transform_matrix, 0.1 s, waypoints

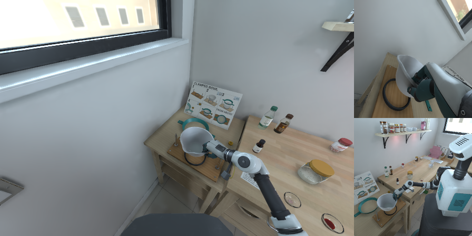R 435 -156 148, 33 28 -90, 69 58 43, 0, tips 15 36 124, 21 50 125, 5 48 122, -12 47 121, -28 51 109. Base. Head 0 41. Camera 76 -5 720, 75 0 -66, 0 -100 0
matrix: -0.641 0.693 0.330 0.435 0.767 0.579 0.276 -0.156 0.000 0.431 -0.903 0.148; gripper: 0.000; thumb: 0.015 0.036 0.124; index: 0.021 0.050 0.125; middle: 0.005 0.048 0.122; ring: -0.012 0.047 0.121; little: -0.028 0.051 0.109
base: 0.000 0.000 0.000
head: -0.001 0.719

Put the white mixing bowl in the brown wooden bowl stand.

matrix: -0.641 0.691 0.334 0.424 0.767 0.578 0.277 -0.158 -0.001 0.434 -0.901 0.127; thumb: 0.015 0.070 0.106; index: 0.018 0.023 0.111; middle: 0.005 0.044 0.119; ring: -0.011 0.044 0.120; little: -0.028 0.049 0.108
head: -0.012 0.719
